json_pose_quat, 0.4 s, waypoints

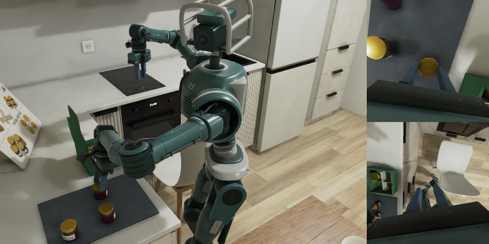R 339 -289 303, 1 0 -100, -59 -81 0, 30. L 466 205 69, 20 12 -97, 52 -85 0, 48. Base. Camera 179 1115 839, -3 -87 -49, -100 3 0
{"right": {"position": [0.339, -0.289, 0.303], "rotation": [0.000, -0.951, 0.308, -0.003], "gripper": 0.030}, "left": {"position": [0.466, 0.205, 0.069], "rotation": [0.030, -0.956, -0.271, -0.112], "gripper": 0.048}, "base": [0.000, 0.000, 0.000]}

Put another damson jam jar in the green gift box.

{"right": {"position": [0.338, -0.289, 0.302]}, "left": {"position": [0.465, 0.203, 0.099], "rotation": [0.030, -0.956, -0.270, -0.112], "gripper": 0.038}}
